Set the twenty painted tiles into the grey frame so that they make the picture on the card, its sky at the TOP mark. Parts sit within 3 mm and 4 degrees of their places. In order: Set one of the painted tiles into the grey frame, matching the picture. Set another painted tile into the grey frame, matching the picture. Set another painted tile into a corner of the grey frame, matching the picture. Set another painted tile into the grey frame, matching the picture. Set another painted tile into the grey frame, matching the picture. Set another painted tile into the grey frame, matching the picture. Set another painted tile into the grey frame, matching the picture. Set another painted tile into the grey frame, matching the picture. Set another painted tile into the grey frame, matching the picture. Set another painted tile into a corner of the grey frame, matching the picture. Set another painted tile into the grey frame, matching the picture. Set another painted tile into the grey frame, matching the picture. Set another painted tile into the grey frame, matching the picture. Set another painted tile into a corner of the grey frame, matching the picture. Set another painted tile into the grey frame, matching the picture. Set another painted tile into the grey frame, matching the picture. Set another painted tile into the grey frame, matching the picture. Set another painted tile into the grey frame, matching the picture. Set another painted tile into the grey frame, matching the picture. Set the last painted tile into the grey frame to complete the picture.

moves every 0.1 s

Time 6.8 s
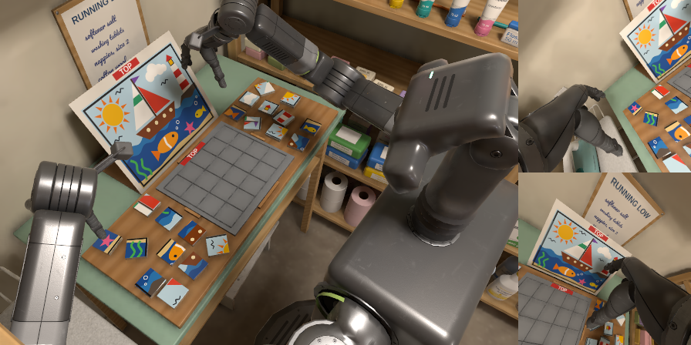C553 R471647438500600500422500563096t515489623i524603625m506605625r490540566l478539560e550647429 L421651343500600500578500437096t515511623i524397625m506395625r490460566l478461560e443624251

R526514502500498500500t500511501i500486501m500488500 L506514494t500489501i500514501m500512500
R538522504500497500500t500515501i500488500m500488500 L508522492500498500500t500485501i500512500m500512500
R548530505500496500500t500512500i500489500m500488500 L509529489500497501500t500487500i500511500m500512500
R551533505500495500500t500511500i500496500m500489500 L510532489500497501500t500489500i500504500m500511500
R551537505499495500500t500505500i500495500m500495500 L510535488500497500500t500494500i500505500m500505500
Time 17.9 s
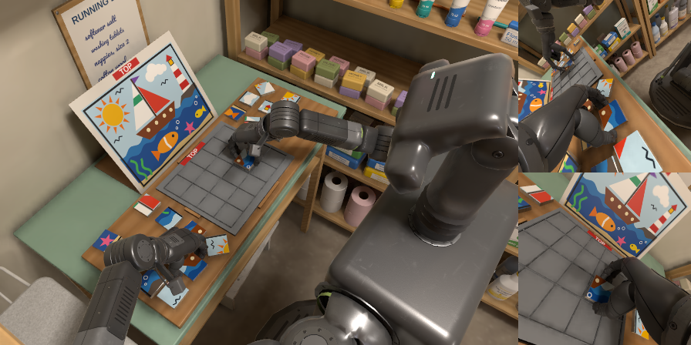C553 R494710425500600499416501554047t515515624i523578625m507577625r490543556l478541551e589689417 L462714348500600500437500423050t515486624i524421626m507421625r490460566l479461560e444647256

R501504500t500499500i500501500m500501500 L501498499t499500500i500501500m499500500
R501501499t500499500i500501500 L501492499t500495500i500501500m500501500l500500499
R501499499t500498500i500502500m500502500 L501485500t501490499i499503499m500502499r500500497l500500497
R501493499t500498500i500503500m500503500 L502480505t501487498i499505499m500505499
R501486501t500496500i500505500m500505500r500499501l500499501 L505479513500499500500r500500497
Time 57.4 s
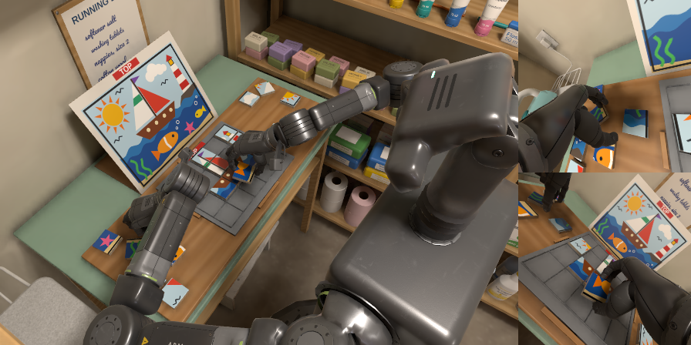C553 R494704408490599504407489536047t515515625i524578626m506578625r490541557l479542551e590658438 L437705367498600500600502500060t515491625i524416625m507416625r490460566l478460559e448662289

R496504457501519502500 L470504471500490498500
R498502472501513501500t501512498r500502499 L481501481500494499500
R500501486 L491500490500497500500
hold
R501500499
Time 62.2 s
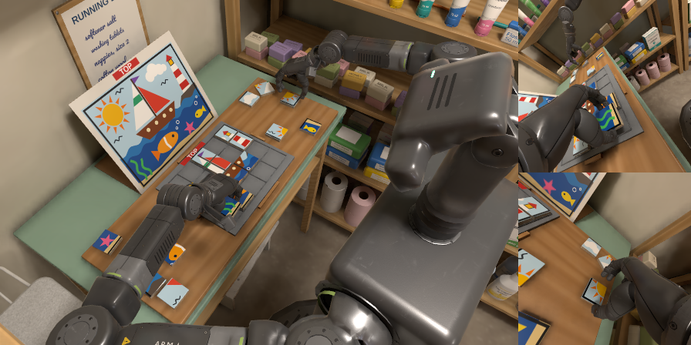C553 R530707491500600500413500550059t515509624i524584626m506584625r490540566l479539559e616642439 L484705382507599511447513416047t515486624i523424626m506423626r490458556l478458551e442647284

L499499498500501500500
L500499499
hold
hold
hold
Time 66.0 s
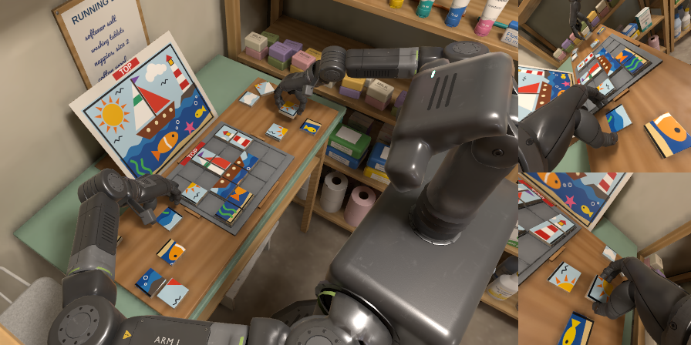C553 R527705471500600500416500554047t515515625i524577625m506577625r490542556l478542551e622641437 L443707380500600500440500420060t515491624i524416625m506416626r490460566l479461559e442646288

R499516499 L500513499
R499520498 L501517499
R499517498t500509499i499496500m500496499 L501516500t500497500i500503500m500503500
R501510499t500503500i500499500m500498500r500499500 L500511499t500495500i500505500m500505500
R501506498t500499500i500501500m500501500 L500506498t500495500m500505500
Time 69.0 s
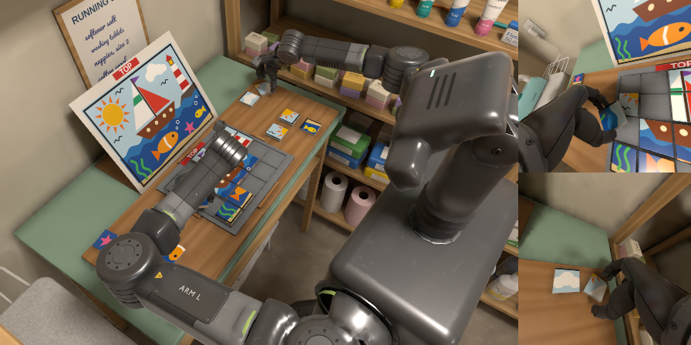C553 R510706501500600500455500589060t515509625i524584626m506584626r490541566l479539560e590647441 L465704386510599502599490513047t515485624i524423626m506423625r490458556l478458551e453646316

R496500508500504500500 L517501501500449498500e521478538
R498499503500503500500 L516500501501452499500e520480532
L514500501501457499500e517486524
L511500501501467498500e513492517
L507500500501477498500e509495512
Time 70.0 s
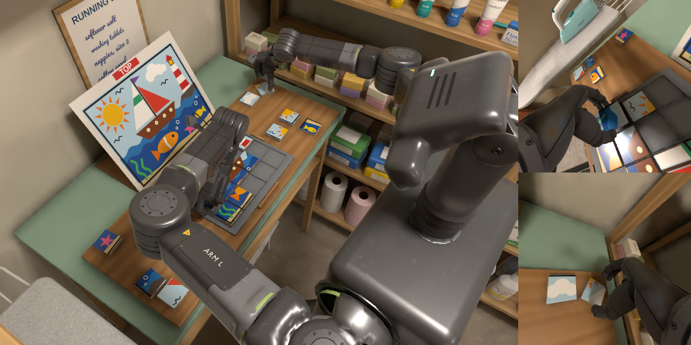C553 R509707504500600500459500591060t515509625i524584626m506584626r490541566l479539560e587648441 L473705388508599511554487583047t515485624i524423626m506423625r490458556l478458551e462637331

L500499498
hold
R500503498 L500503498
R500509498500499500500 L501509498
R500515498 L502512498
R500515499m500499500 L501511498t501489499i500505499m500505499r500499500
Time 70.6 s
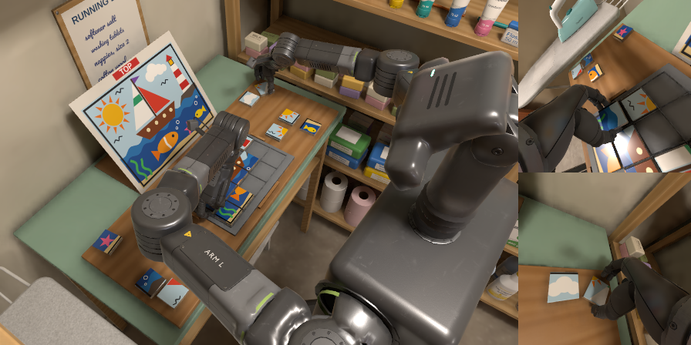C553 R508711504500600500458500591060t515509625i524584626m506584626r490541566l479539560e586649441 L474709387508599511554487583047t515485624i524423626m506423625r490458556l478458551e463639331

R500512499t500504500i500496500m500495500 L500507499t501495500i500502500m500502500
R500507499 L500504498t500501500i500499500m500499500r500501500
Rt500504500i500495500m500495500 Lr500501500
Rt500504500i500495500m500495500 Lt500502500i500498500m500498500
Rt500504500i500495500m500495500 L500494499t500502500i500498500m500498500
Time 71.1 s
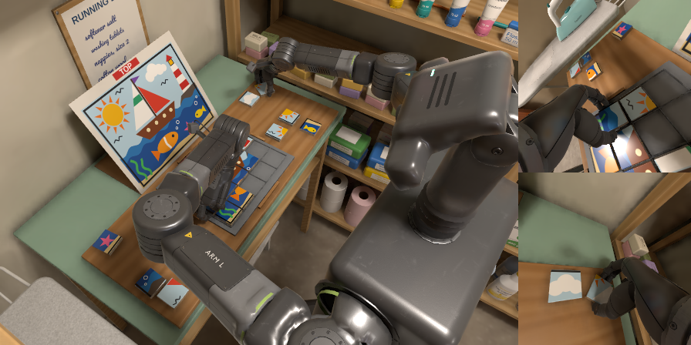C553 R508714504500600500458500591050t515513625i524579626m506579626r490541566l479539560e585651440 L473711387508599511554487583051t515487624i524421626m506421626r490458556l478458551e463641331

Rt500499500i500495500m500499500 L500488499t500504500i500496500m500496500e500491502
R501494498t500502499i500499499m500498499 L499486497i500495500m500495500r500501504l500501503
R501487498t500507499i499498499m500497499r500500499l500500499 L497490493i500497500
R499481495500499500500t501513498i499496499m500495498r500500497l501500497 L492494485499500501500m500498500r500501507l501502506
R495478489500498500500t501513499m500495499 L485494476r500501505l501501503
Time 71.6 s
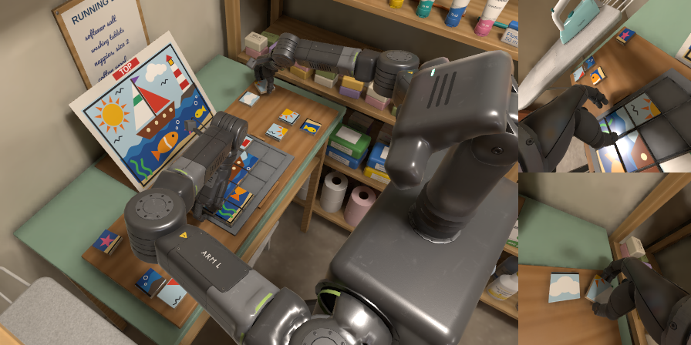C553 R508710503500600500457500591048t515514624i523577625m507577625r490541564l479539558e586649441 L471706384507599510554488583060t515491624i524416626m506416626r490459562l478460555e461637329

R489480473499495499500i500494500m500494499r500500497 L480493468498501501500r500501504
R481482456499493499500m500493499r500500497l501500497e505493502 L478493464498501501500l500500502
R474486441498490499500e502495501 L477494463497502502500r500500502e481490473
R472489436498489499500t500512499r500500497e497497500 L477495463e482481475
R472493434497489499500r500500497l500500498 L477497464498501501500l500500502e486475478
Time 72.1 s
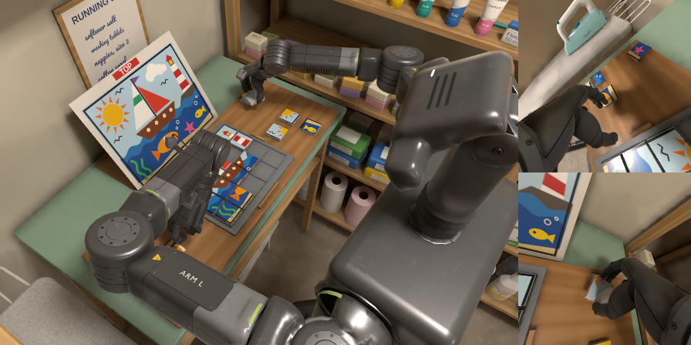C553 R499703483502600498447502585047t515514624i524577626m507576625r491540560l480539554e588647441 L461704369505600507556491582060t515491624i524416626m506416626r490460565l478461558e451633316

R472495434497489498500 L477498465498501501500r500500501e488474478
R471496433497489498500 L477499464497501502500e488482474
R470497433498489498500r499501498l500501499 L477500464497501502500e488490471
R470499433498489498500 L477502463497501501500
R470500433498488498500 L477503464498501501500
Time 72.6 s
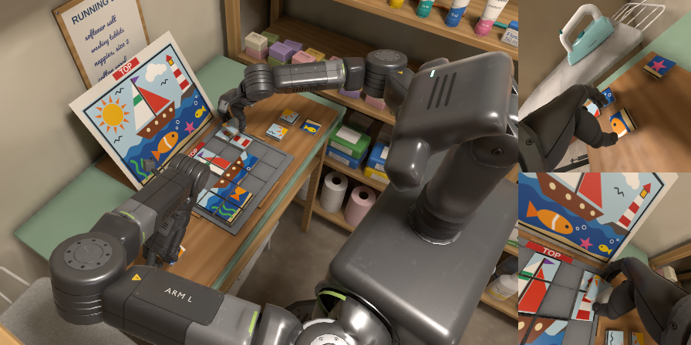C553 R484702448506600495431508572047t515514625i524577626m507576625r490541557l479540552e579649440 L449705350503600503558496582060t515491624i524416626m506416626r490460566l478461559e444625303

R471501433497488498500r500501499l500501499 L478504465498501502500
R471503433497489498500e464505489 L480504467498501502500
R473504436498489498500 L484504473498501502500
R474504440498490498500r500501499l500501499 L488502480498501501500
R479503450499491498500 L494501488
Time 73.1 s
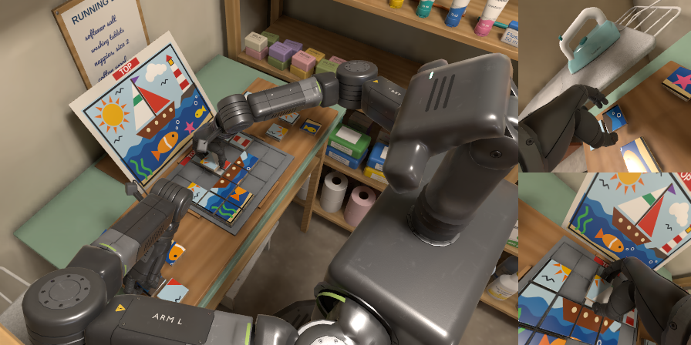C553 R470704417511599493419513558047t515514625i524577626m507577625r490542556l478541551e562652434 L440707337500600500559500581060t515491624i524416626m506416626r490460566l478461559e441625290

R485502464499494499500 L497500494
R492500479
R497500490
hold
hold
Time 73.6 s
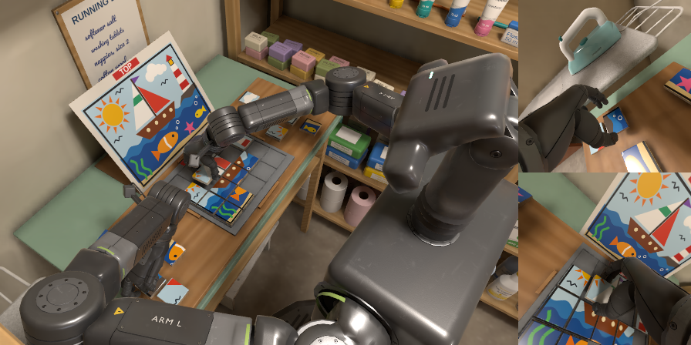C553 R467705409511599493417513554047t515514625i524577626m507577625r490542556l478542551e555653431 L440707336500600500559500581060t515491624i524416626m506416626r490460566l478461559e441625289

R501499500500499500500
hold
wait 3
L502498500
R502498501 L502498501
Rt502512498r500501500
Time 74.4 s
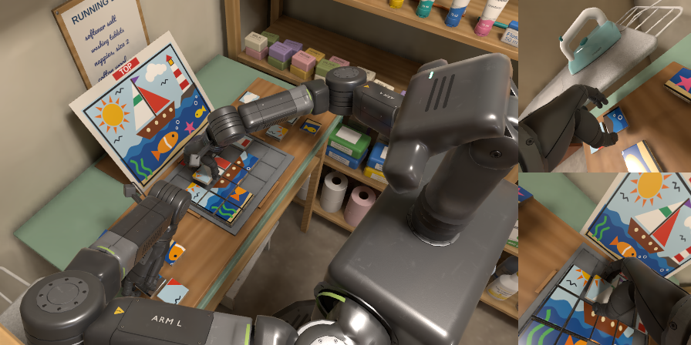C553 R467705409512599493417514554047t515514625i524577626m507577625r490542556l478542551e555653431 L440707336500600500559500581060t515491624i524416626m506416626r490460566l478461559e441625289

hold
hold
R500505500500501500500 L501506500
R500510500 L501513500e501504506
R501513500500501500500 L501517500e501507507
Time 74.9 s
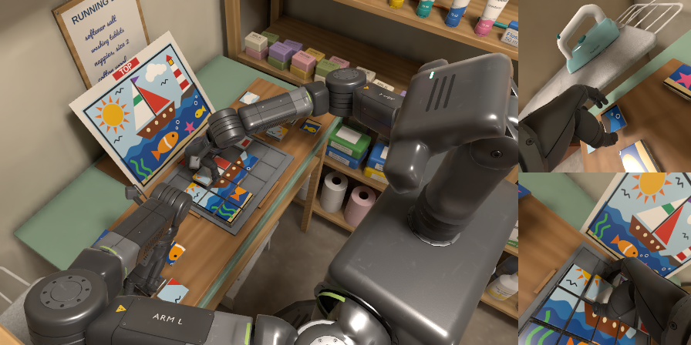C553 R467708409512599493417514554047t516514624i524577626m507576625r490543556l478542551e555654430 L440710336500600500559500580060t515491624i524416626m506416626r490460566l478461559e441626290

R501510501t500509499i499495499m499495499 L501515500t500497500i500502500m500503500
R501507500t500503500i500498500m500498500 L501511499t500495500i500504500m500505500
R501502500t500499500i500501500m500501500 L501506499i500505500m500505500
R501501499t500499500i500502500 Lt500496500i500505500m500506500
R501499500t500498500i500502500m500502500 Lt500496500i500505500m500506500
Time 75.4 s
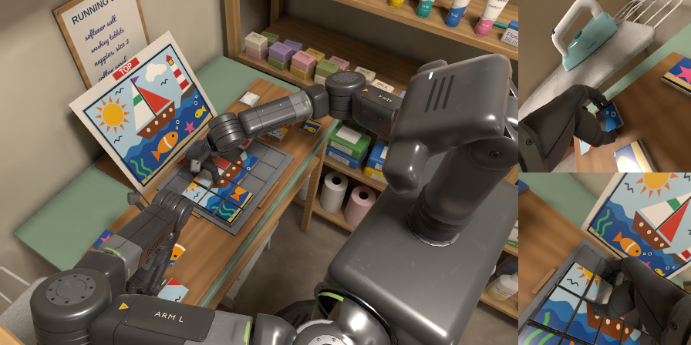C553 R467711410512599493417514555051t516512624i524578626m507578626r490543556l478542551e556656430 L440714336500600500559500581050t515487624i524421626m506421626r490460566l478461559e441628291

R501492500t500498500i500503500m500503500e498493501 Lt500501500i500505500
R502486500t500495500i500506500m500506500r500499501l500499501 L501498500t500497500i500501500m500501500
R504487502500498500500t500498500r500499502 L501493500t500492499i500502499m500502499r500500498l501500499
R508493506500495501500t499499500r500498506l501498505 L501486501t501486498i499503499m500503498r500500497l501500497
R516494515500489501500i500501500r500499504l501499504 L504480505500504500500m500505498
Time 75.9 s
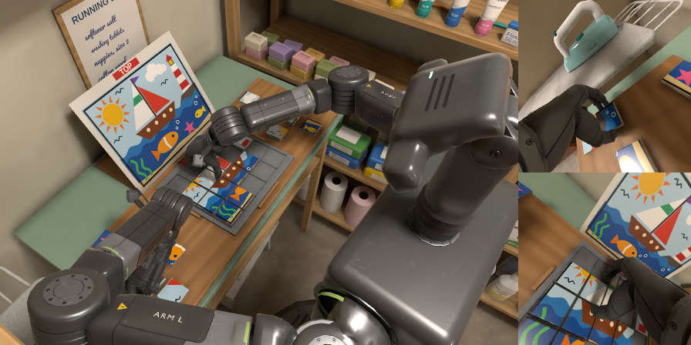C553 R468707411511599493415513551060t516509624i524584626m507584626r490541560l478540554e557653431 L440711337500600500560500580048t515485624i524422625m506422625r490460564l479460557e441627291

R525494524501482501500r500499507l501499506 L508479511501510500500t501488498i499507499m500507498r500500497
R532494530501478502500 L517481525501522500500t500489499r500500497l500500498
R534494532500476503500r500499504l500499504 L526483539501534499500l501500498
R535495533500475503500l500500502 L533488550501543498500m500507499r500500497l501499498e509488531
R534495533500475502500l500500501 L534491553501547498500t501488499m500506499r500500497l500499498e510487530
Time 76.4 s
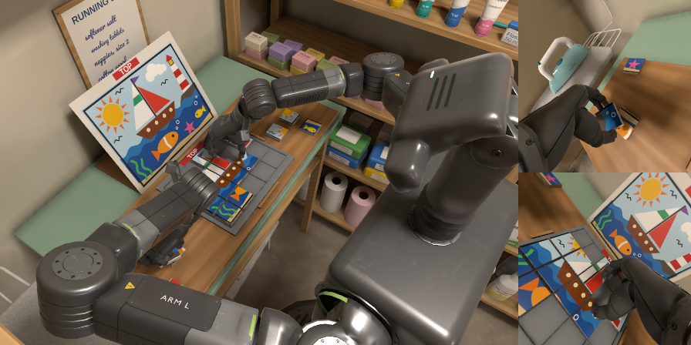C553 R483704426509600499402509516060t515509624i524584626m507584626r490540565l479539559e578650439 L450704353502600501590497543048t515486624i523423625m506423625r491460560l479460554e443622298

R534497533500475502500 L534494554501549498500e511490529
R534497533500475502500 L534495554501549498500r499499498l500500498e511493526
R534499531500475502500 L533497554500548498500e511493524
R534498532500475502500 L534497554500549498500r500499498l500499498e510496521
R533498532500475502500 L534496554500548498500e511497521
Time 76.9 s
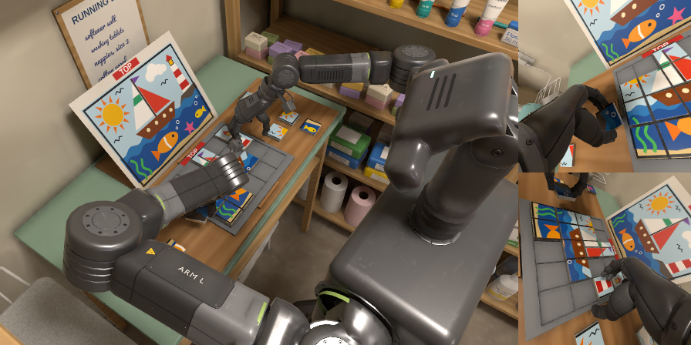C553 R500704443506600502403506475060t515509624i524584626m507584626r490540565l479539559e595647442 L467702380505600496592494462048t515486624i523423625m506423625r490459557l479459552e449618311

R534500533500475502500 L534498555500549498500e510500519
R533501531499475502500 L533499555500548498500r499498499e513502523
R533501532499475501500 L533500554500548498500e513504522
R532501531499475501500 L534499553499548498500e517505526
R532504530499476501500e496505499 L533502551499546498500e520512529
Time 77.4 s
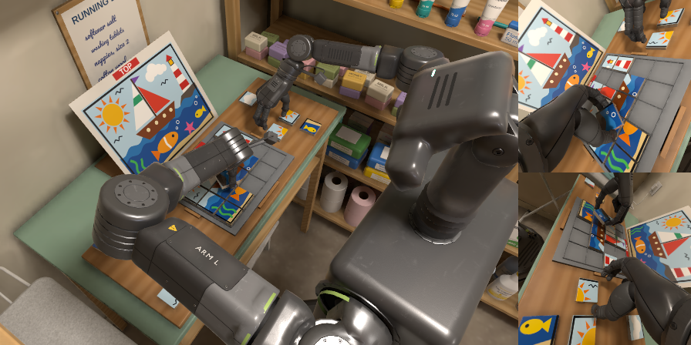C553 R516705459502600501422503438060t515509624i524584626m507584626r490540565l479539559e600647441 L484703406502599490536489407048t515486624i523423625m506423625r490457556l478458551e456618323

R528503526499478502500e490501501 L531501549499543498500e522517529
R524501524499481501500 L528501545500539499500e522527528
R520502519500484500500 L526501541500536499500e523540525
R516501514500487500500 L525502540500535499500e530553527
R513500510500491500500 L523502538499534500500e542550529
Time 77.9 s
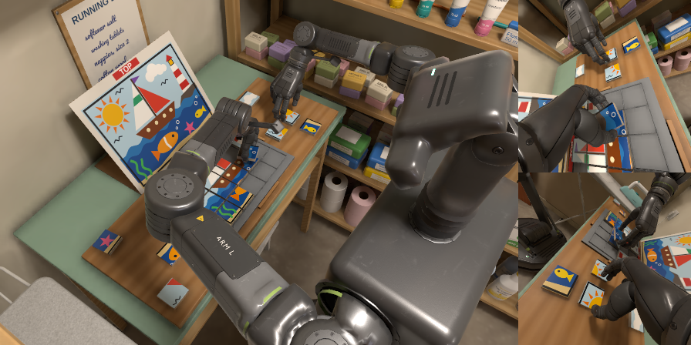C553 R526707469500600500442500418060t515509624i524584626m507584626r490540565l479539559e594647442 L497704428496599488473487405048t515486624i523423625m506423625r490457556l478458551e467633337

R508500506500494500500 L521504531499530500500
R505499503 L518502523500524500500
L511501513501515500500
L505499505501507501500
hold
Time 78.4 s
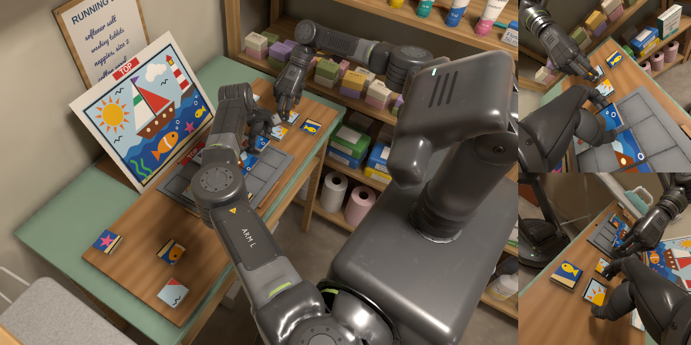C553 R528707471500600500445500416060t515509624i524584626m507584626r490540565l479539559e593647442 L503705438493599488446486417048t515486624i523423625m506423625r490457556l478458551e485643347

hold
hold
hold
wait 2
R500498498
R500498497 L499498496
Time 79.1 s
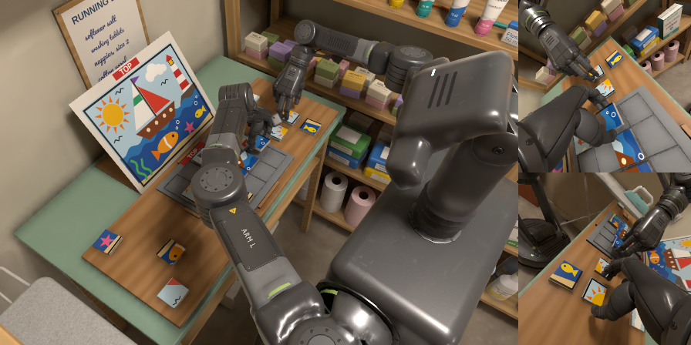C553 R528707471500600500445500416060t515509624i524584626m507584626r490540565l479539559e593647442 L503705438492599489446486417048t515486624i523423625m506423625r490457556l478458551e485643347

hold
hold
L501499498500501500500
hold
hold
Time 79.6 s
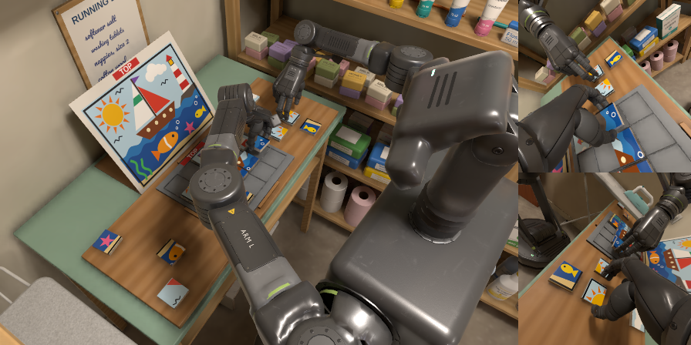C553 R528707471500600500445500416060t515509624i524584626m507584626r490540565l479539559e593647442 L503705437492599489446486417048t515486624i523423625m506423625r490457556l478458551e485643347

R500504498 L500503498
R500510498 L500508498
R500515498 L501511498
R500515498t500502500i500499500m500498500 L501510498t500489499i500505500m500505499
R500511498t500506500i500496500m500495500 L500507498t500495500i500502500m500502500
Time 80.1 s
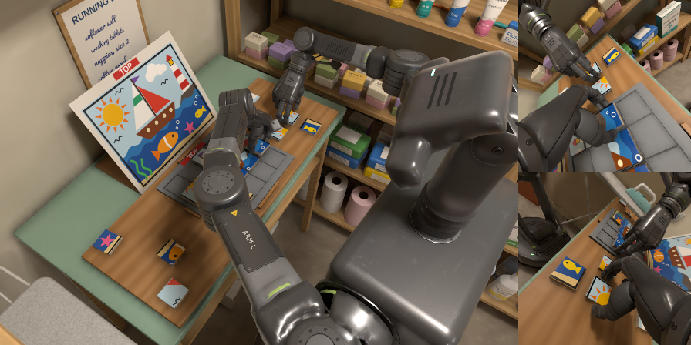C553 R528713471500600500445500416058t515510624i524584626m507583626r490540565l479539559e592649441 L503710437492599488446486417048t515486624i524423625m506423625r490457556l478458551e486645347

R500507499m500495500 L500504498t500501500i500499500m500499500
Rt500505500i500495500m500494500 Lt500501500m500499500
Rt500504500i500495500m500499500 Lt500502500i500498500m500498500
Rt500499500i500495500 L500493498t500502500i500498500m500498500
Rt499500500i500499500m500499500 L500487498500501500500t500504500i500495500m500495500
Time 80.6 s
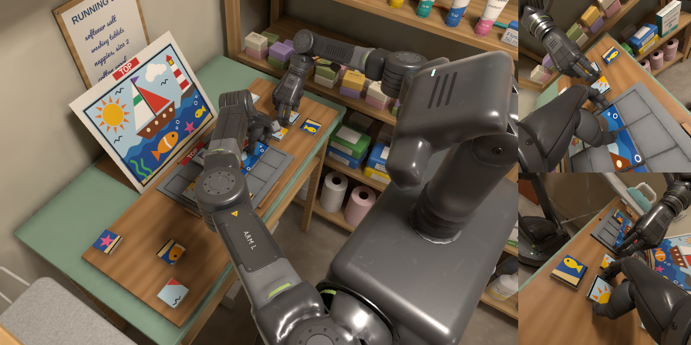C553 R528714471500600500445500416050t515513624i524578626m507579626r490540565l479539559e591650441 L503710437492599489446486417053t515488625i524420625m506420626r490457556l478458551e487646347

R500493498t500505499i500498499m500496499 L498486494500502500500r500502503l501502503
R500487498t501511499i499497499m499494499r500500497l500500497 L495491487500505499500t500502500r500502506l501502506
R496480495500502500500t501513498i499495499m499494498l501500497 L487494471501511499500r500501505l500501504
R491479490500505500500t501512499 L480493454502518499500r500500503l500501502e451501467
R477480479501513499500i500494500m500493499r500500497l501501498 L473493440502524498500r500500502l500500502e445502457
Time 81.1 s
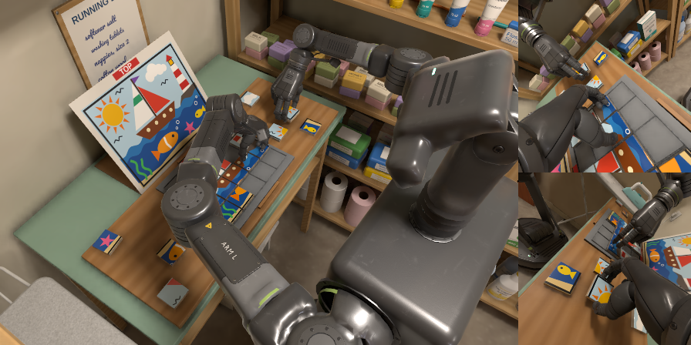C553 R526709470500600500443500418048t515515624i523578625m506578625r491540563l479539557e593648441 L499706428491599491435487425060t515491625i524417625m506416625r490459561l478460556e473645340

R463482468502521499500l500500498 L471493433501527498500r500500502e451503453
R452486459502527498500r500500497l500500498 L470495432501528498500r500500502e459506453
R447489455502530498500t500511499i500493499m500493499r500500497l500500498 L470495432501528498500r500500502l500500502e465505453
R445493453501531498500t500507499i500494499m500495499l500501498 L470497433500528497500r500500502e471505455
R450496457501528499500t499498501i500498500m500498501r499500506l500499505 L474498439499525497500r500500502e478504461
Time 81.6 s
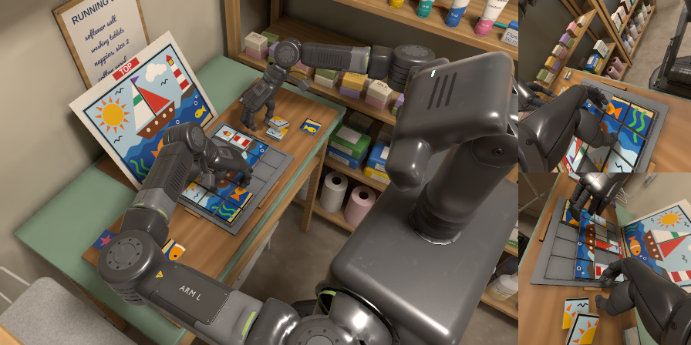C553 R504703451505600502414505449026t516528623i524570625m506569624r491540559l479540553e594646442 L484704396491600498408491461060t515491625i524417625m506416625r490459564l478461559e452647316

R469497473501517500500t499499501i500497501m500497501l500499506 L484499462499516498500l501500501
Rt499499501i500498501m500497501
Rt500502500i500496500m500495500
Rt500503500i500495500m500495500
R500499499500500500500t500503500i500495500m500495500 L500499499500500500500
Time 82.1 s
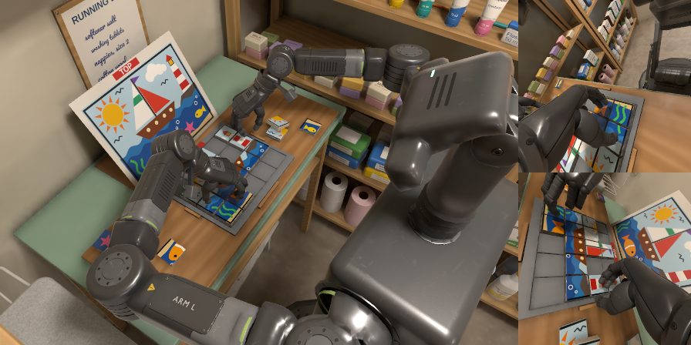C553 R497702445505600502407505463021t515528624i524566625m506564625r490540566l479539559e591646442 L480704387493600498404493475060t515491625i524417625m506416625r490459566l479461560e449647310

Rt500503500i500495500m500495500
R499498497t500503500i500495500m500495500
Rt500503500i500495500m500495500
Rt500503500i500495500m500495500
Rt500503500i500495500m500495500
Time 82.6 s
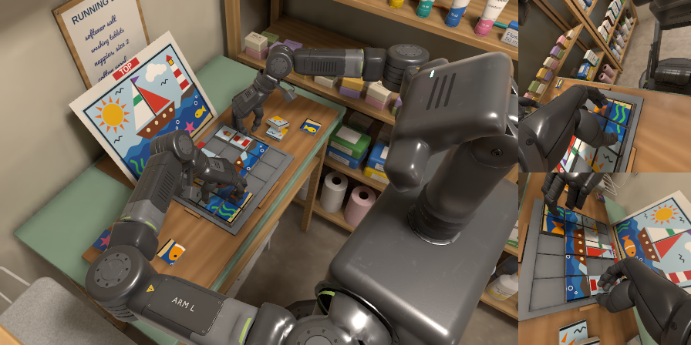C553 R496702445505600502407506463008t515533624i524557626m506556625r490540566l479539559e591646442 L480704387493600498404493475060t515491625i524417625m506416625r490459566l479461560e449647309

Rt500503500i500494500m500495500
Rt500504500i500494500m500495500
Rm500497500
R502498500500499501500t500496500i500511500m500511500
R507498504499497503500t499489501i500516500m500518500
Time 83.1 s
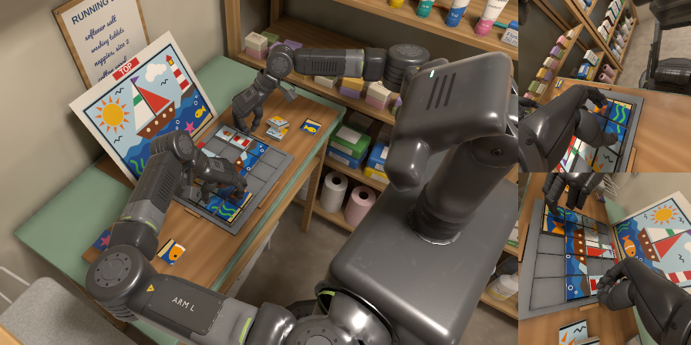C553 R497702445504600502408505462006t515535624i524556626m506556625r490540566l479539559e591646442 L480704387493600498404493475060t515491625i524417625m506416625r490459566l479461560e449647309

R518498513496492507500t499484500i501519500m500522500
R532499524493485513500t500482500i500520499m500520500
R542500533490481517500t500482500i500518500m500517500
R546503537488479519500
R540505533488481517500
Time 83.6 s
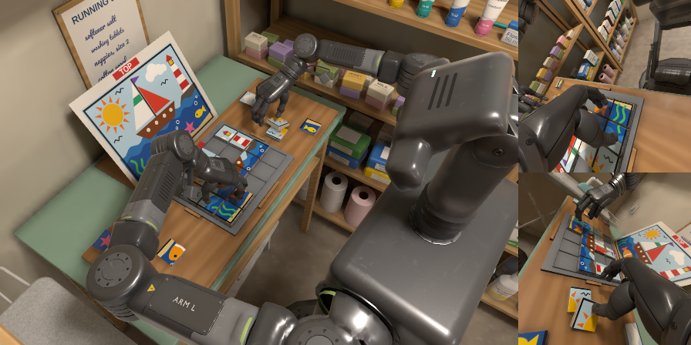C553 R513703458482597486423477441057t515511625i524583626m506583625r490540566l479539559e601651440 L480704387493600498404493475060t515491625i524417625m506416625r490459566l479461560e449647309

R529506524490485513500
R517504513494490507500
R508502504497495503500 L500499498
R503499500
R502499499
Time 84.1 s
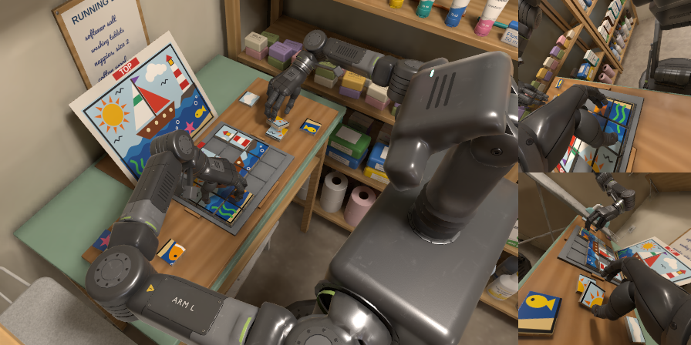C553 R519704463475594475433465435059t515509625i524584626m506584625r490540566l479539559e597655439 L480704387493600498404493475060t515491625i524417625m506416625r490459566l479461560e449647309

hold
hold
hold
R499505498502500498500 L499498496500501500500
R499511497503500497500 L497498492500503500500
R499516496503500497500e496501500 L493497484500506499500
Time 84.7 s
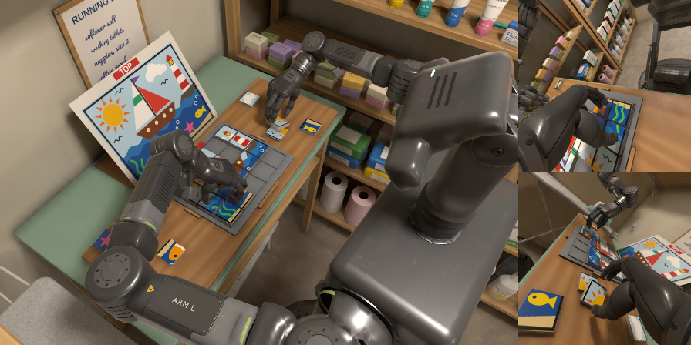C553 R519706464476594477433467434059t515509625i524584626m506584625r490540566l479539559e596655439 L480704387493600498403493476060t515491625i524417625m506416625r490459566l479461560e449647309

R499515497502500498500t500504500i500498500m500497500 L490497476500509499500
R499510498t500506500i500496500m500495500 L487496471500512499500
R500506499m500495500 L486496468500513499500
Rt500505500i500495500m500495500 L486497468500513499500
Rt500504500i500494500m500499500 L487498467500513499500
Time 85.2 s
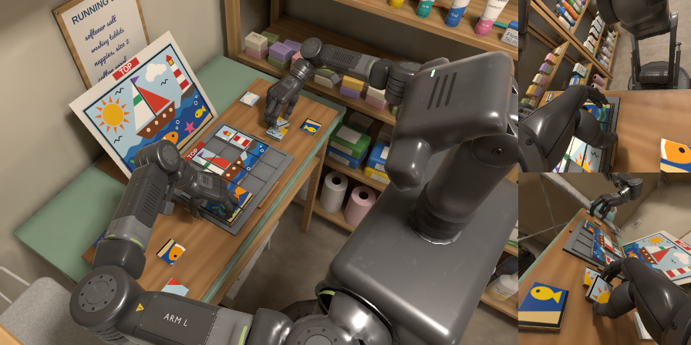C553 R519712463479595479432470433050t515515625i524580626m506579626r490540566l479539559e595656439 L474702373494600500400494495060t515491625i524417625m506416625r490459566l479461560e446647300

R500500498t500499500i500498500 L486498468500513499500e493495481
R500499498t501504499m500498499 L486499468500513499500
R500493498t501509499i499497499m500495499r500501498l500501498 L485499468499514499500
R500487498500501500500t501512499i499495499m500494499r500500497l501500497 L486500468499514499500
R495483495501503500500l501501497 L486501468499513499500
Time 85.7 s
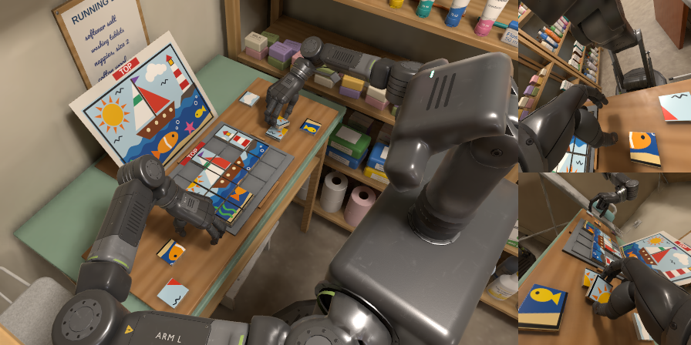C553 R519710463479595479432470434048t515515624i524579626m506578625r490540564l478540558e596655439 L467702358496600501402496518060t515491625i524417625m506416625r490459566l479461560e443646290

R489484489502506499500t501512498i500493499m500494499r500500497l501501497 L486502468500513499500
R474485477503514496500r500500497 L486503467499513499500
R460487465504522494500l500500498 L486504468499513499500
R451489457504527493500m500494499r500501497l500500498e507488503 L487504469499513499500e498497484
R450491456504527493500e494482505 L487504471499512499500e498496485
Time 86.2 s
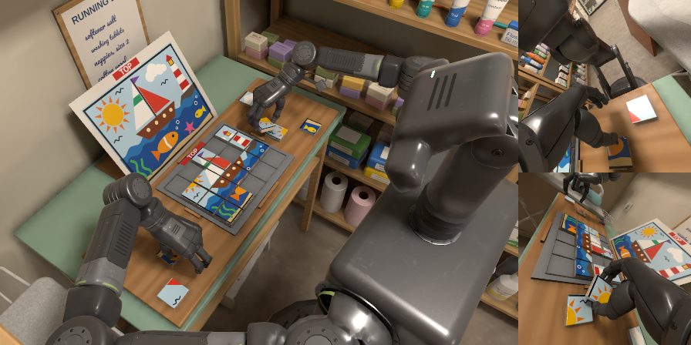C553 R505704452482598489414479452047t515515624i524578625m506578625r490540560l479540554e602652440 L460704343498600501408498539060t515491625i524417625m506416625r490459566l479461560e442646281

R451492458504527493500t500512499r500501497l500501498 L488504474499511499500
R453494460503525493500 L490504476499509499500
R455496462502524494500 L491504479500508499500
R453498461501524493500i499495500r500501499l500501498e453503498 L493503483500507500500
R451499459501526492500e442510492 L495502487500506500500
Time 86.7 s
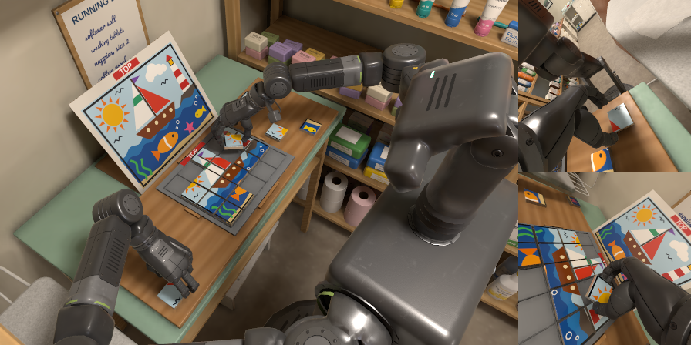C553 R483703433493600499401493491047t515515624i524578625m506578625r490541557l478541552e587646442 L455706332500600501415500553060t515491625i524417625m506416625r490459566l479461560e441645274

R447500457500529491500e431511485 L497500492
R444501456500531491500t501512498i499494499r500501499e422507477 L498499495
R444503457499531491500e420505468 L500500498
R447504458498529491500e422503460
R458504465498524493500e438501461
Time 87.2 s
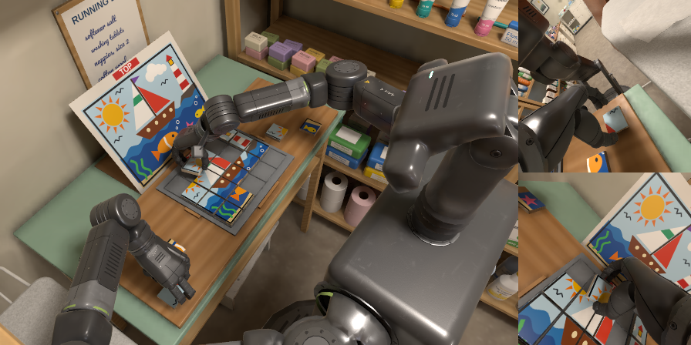C553 R456704413507600496408508539047t515516624i524578625m506578625r490543556l478542551e552650430 L454707330500600500417500555060t515491625i524417625m506416625r490459566l479461560e441645273

R470503474498518495500
R484501486499511497500
R493499494
R499499499500502500500
hold
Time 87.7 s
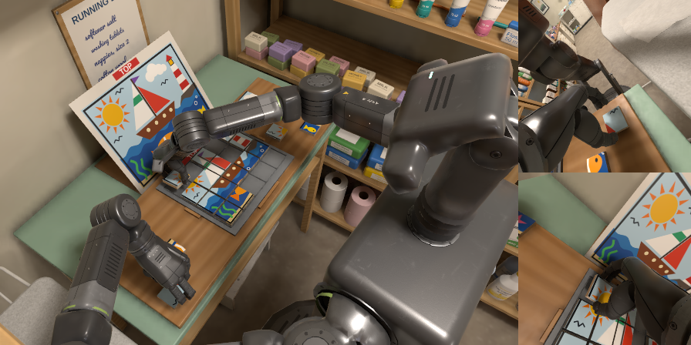C553 R448705405511599493417514554047t515516624i524578625m506578625r490543556l478542551e539650420 L454707330500600500417500555060t515491625i524417625m506416625r490459566l479461560e441645273

hold
hold
hold
R502499500
R503499502 L502499502
hold
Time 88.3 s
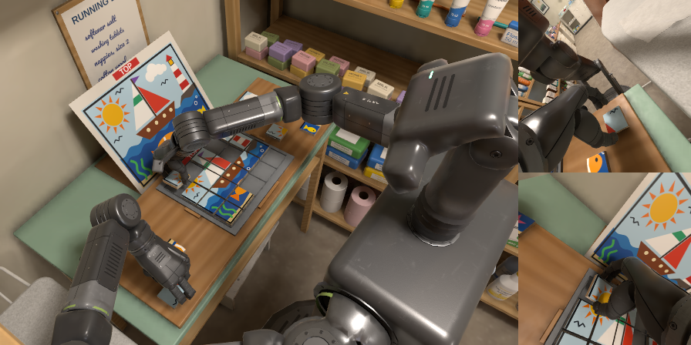C553 R448705405511599493417514554047t515516624i524578625m506578625r490543556l478542551e539650420 L454707330500600501417500555060t515491625i524417625m506416625r490459566l479461560e441645273

hold
R501499500
hold
hold
R501503500 L501503499
R501508499 L501510499
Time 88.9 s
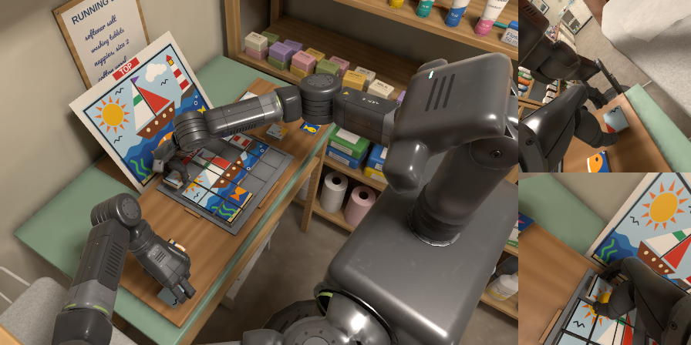C553 R448706406511599493417513554047t515516624i524578625m506578625r490543556l478542551e539650420 L454707330500600501417500555060t515491625i524417625m506416625r490459566l479461560e441645273

R501511499500499500500 L501515498
R501510499t501511499i500495500 L501516499t500499500i500501500m500501500
R501507500t500505500i500498500m500497500 L500513499t500495500i500505500m500505500
R501504499t500499500i500501500m500501500 L501508500
R501501500t500499500 Li500505500m500505500
